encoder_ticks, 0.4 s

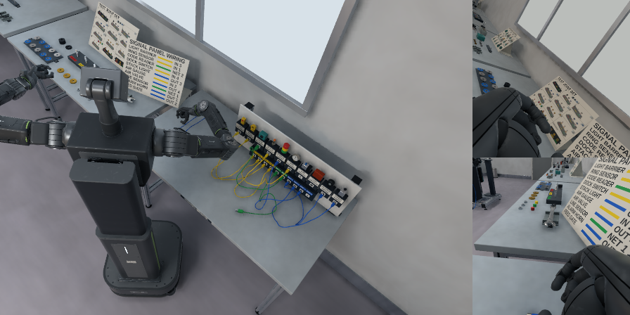R joints 33 47 -41 87 98 -59 -11, 502 -176 129, -34 49 -80, 82 57 0, 14, tips 14 21 91, 14 58 91, 5 37 62, -8 33 56, -18 33 50. L joints 39 105 -55 114 56 8 118, 506 400 390, 56 -79 -26, -82 -58 0, 14, tips 14 -21 91, 14 -58 91, 5 -37 62, -8 -33 56, -18 -33 50. Torso joints 801. Base. Camera -676 -326 1390, 60 -10 -79, -1 -99 13
2428,2587,1577,3039,3163,1380,1926,14,14,21,91,14,58,91,5,37,62,-8,33,56,-18,33,50,2494,3241,1418,3340,2691,2140,3387,14,14,-21,91,14,-58,91,5,-37,62,-8,-33,56,-18,-33,50,801,0,0,2048

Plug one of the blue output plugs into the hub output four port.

2536,2358,1541,2612,3174,1280,1608,14,14,21,91,14,59,91,5,37,62,-8,34,55,-17,32,49,2495,3242,1417,3340,2691,2142,3387,14,14,-21,91,14,-59,91,5,-37,62,-8,-33,56,-18,-33,49,801,0,0,2048
